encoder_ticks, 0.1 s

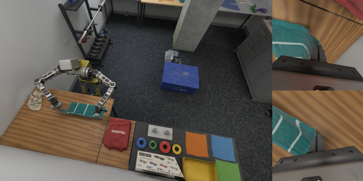R joints 93 36 -94 95 -100 67 -166, 537 -100 961, 34 20 -92, 72 -69 11, 3. L joints 91 66 -91 87 -86 66 -68, 537 363 960, 34 -19 -92, 94 7 34, 3. Torso joints 401. Base. Camera 859 855 2361, -48 -6 -87, -17 98 2
3105,2453,975,3130,913,2812,165,3,3080,2800,1007,3034,1071,2802,1275,3,401,0,0,2048

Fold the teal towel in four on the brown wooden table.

3084,2430,964,3085,898,2793,138,1,3072,2763,983,2991,1060,2776,1266,0,401,0,0,2048
